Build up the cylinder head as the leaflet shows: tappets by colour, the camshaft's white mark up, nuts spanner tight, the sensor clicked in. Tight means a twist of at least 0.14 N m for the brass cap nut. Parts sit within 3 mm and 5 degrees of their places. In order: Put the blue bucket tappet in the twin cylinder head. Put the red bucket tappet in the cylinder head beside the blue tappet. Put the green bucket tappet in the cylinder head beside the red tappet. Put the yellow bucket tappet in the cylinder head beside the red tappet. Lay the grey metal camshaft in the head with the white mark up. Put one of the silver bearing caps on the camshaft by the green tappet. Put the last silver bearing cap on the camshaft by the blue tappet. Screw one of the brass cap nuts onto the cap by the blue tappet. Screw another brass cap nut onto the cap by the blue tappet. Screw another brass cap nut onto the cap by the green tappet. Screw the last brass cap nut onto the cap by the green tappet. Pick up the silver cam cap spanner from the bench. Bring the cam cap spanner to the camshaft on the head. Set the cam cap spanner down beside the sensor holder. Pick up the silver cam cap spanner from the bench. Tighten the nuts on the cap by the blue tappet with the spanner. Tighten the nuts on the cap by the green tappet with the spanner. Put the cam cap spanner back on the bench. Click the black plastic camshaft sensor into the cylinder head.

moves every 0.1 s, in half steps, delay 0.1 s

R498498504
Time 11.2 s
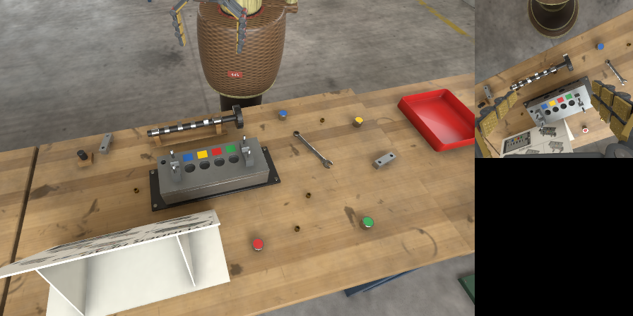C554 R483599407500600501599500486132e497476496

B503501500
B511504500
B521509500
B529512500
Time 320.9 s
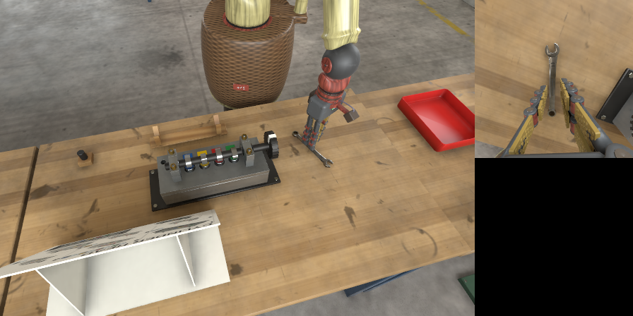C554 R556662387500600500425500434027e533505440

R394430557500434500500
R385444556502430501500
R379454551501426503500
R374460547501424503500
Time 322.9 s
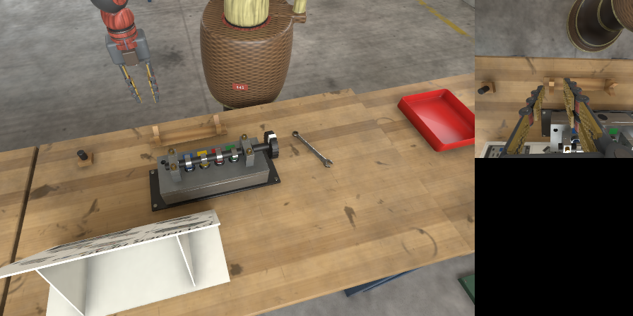C554 R430635403501600500593499538036e474491461

R373512447501422503500
R377516442499424502500
R382524435498426504500
R387530433498430504500
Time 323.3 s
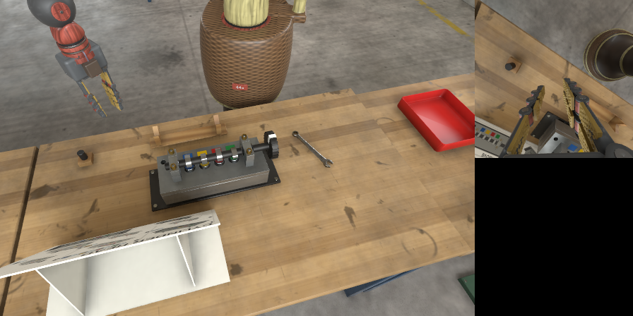C554 R404637393502600501559499581036e459502451

R399542432498436504500
R413552438498444504500
R441556454498456504500
R467548471498468504500
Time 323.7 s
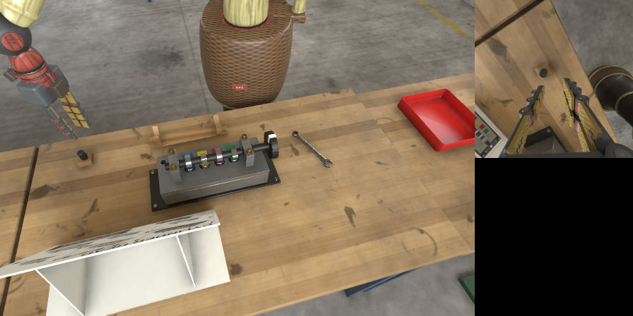C554 R383646379501600501518499598036e445518441

R486532486497480501500
R498518495497490501500
R500508500
hold
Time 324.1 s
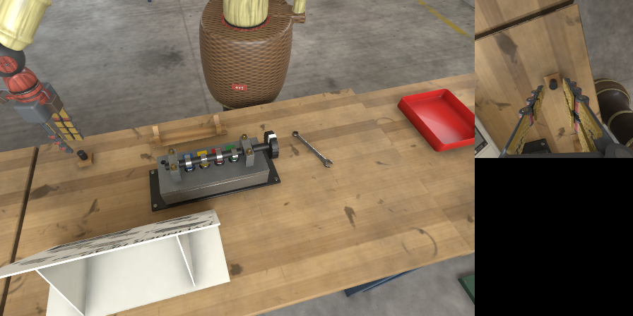C554 R378654375501600500501500600036e440526437

R502498501499500502500
R502498501
hold
R504504500
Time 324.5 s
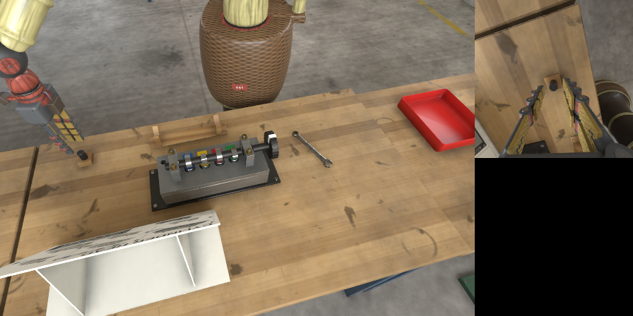C554 R378654375500600500501500600036e440526437

R509516499
R512536498
R507550499
R504548500
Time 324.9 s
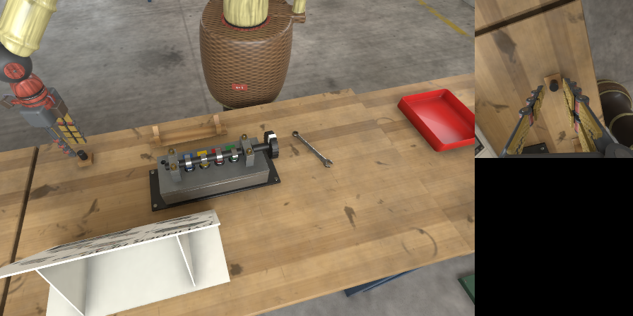C554 R379660375500600500501500600036e440530435

R501530503
R503512503
hold
hold
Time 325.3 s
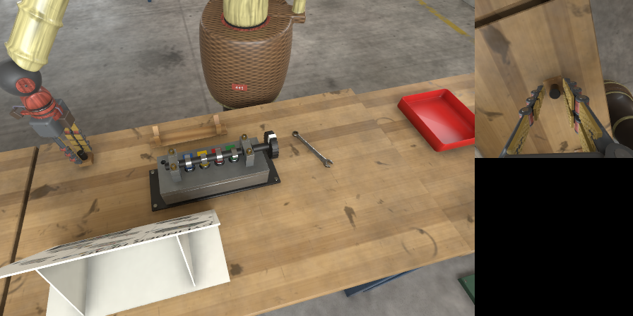C554 R379666374500600500501500600036e439533434

hold
R502496501500500500464
hold
hold
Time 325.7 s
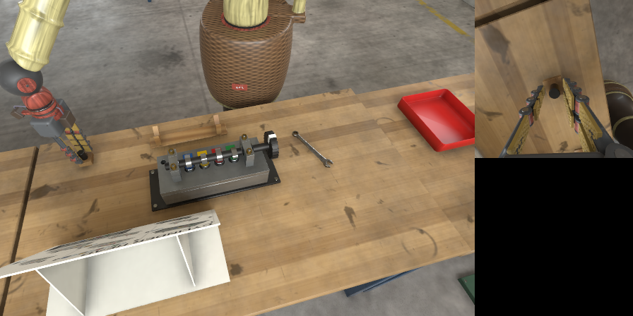C554 R379666374500600500501500600036e439533434

hold
hold
hold
hold
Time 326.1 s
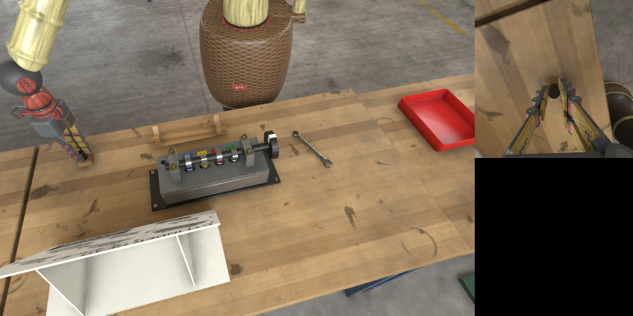C554 R379666374500600500501500600019e439533434

hold
hold
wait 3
R506494502
hold
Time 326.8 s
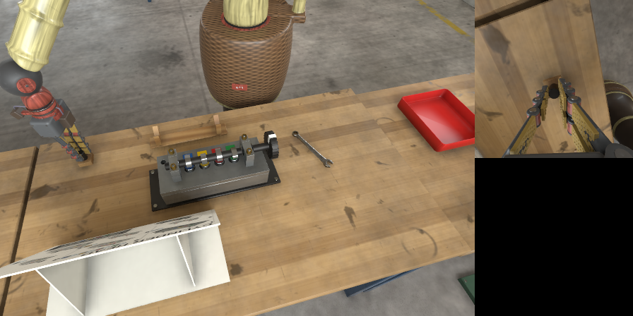C554 R379666374500600500501500600018e439533434

hold
hold
hold
R501482503
R504462502
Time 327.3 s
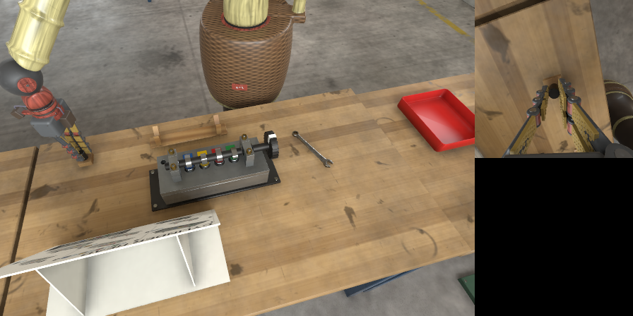C554 R380666374500600500501500600018e439533434

R509430499
R520406498
R544392493
R570394488
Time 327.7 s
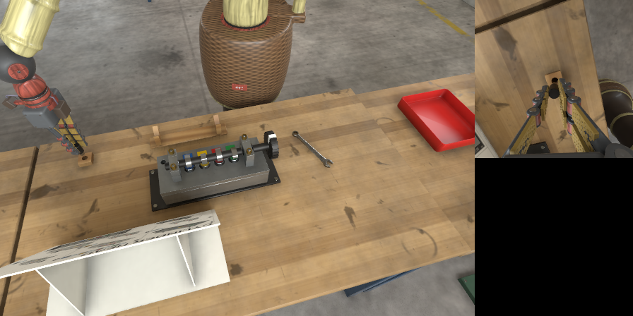C554 R381655374500600499501501600018e442525437

R594408483
R608422480
R618440476
R621448475
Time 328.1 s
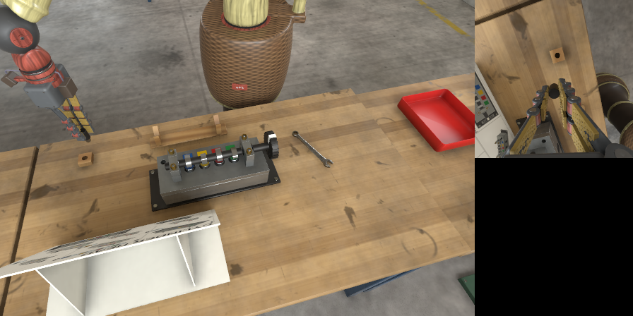C554 R398636371499600500501501600018e455510440

R626458474
R626464474
R629478476
R627492475
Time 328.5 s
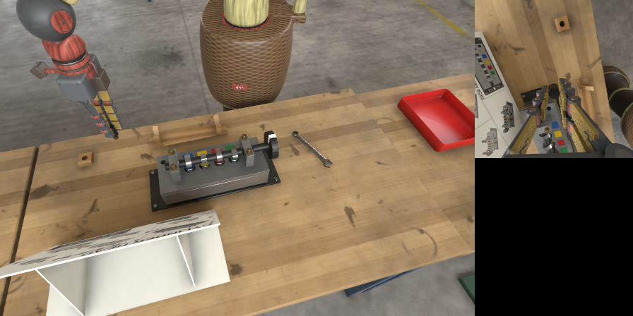C554 R422628366499600500501500600018e469501441

R611518479
R585540483
R549562492
R519570497
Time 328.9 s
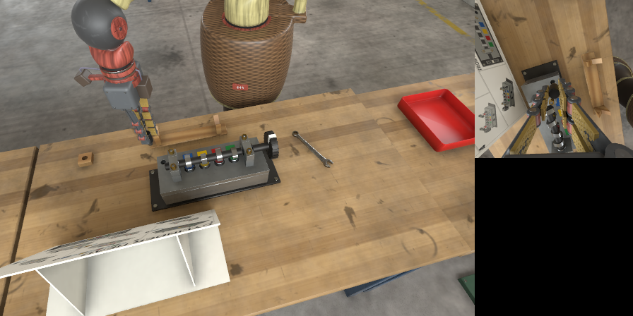C554 R444630361499600500501500600018e479500439

R502562501
R497542501
R500522504
R500512504
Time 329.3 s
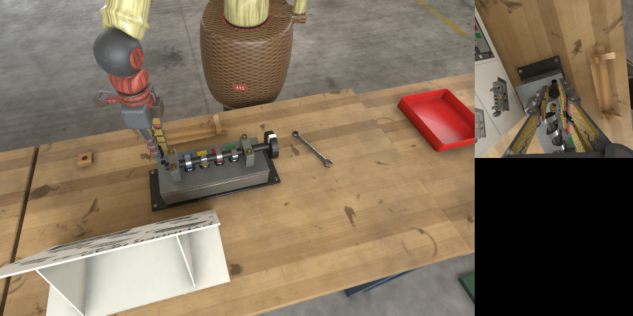C554 R446643360500600500501500600018e478505434

R501504503
hold
hold
hold
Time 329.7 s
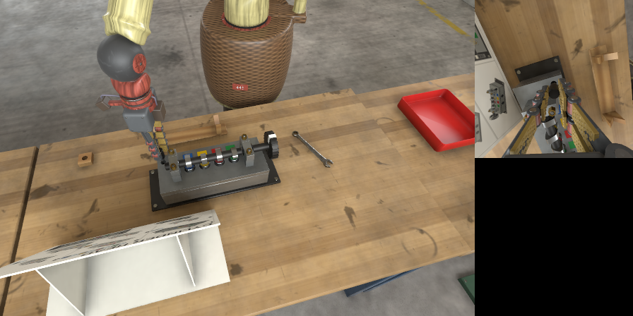C554 R446645361500600500501500600018e477506434

hold
R502500501
R502506501
R502510501
R501510503
R501508503
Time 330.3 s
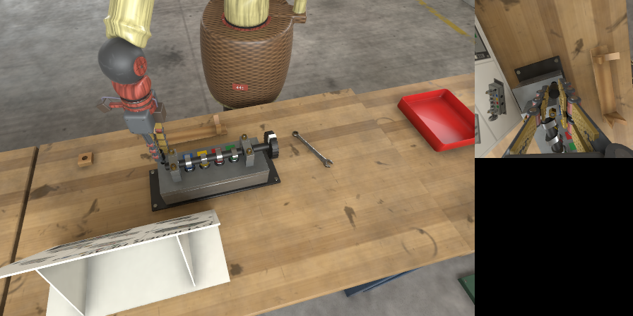C554 R446647360500600500501500600018e477507433

R501508503
R501508503
R501508503
hold
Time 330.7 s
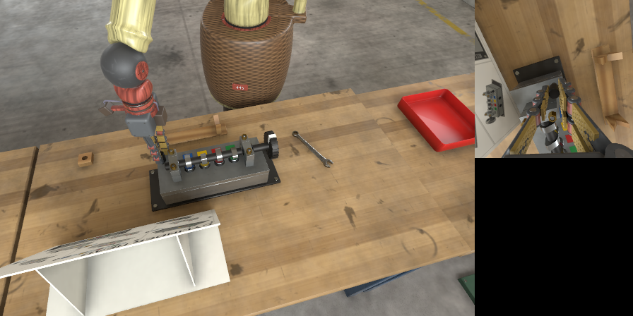C554 R446649361500600500501500600018e477508432

hold
hold
hold
R502504501
R500510500
